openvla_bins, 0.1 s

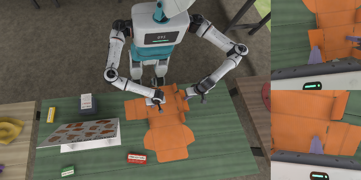R 131 125 1065, -2 35 94, -99 12 -7, 0. L 362 60 992, -13 37 92, -98 9 -17, 0. Base. Camera 1053, 1 -35 -94

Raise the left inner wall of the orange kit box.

128 128 128 128 128 128 0 113 132 129 126 118 132 0 128 128 128
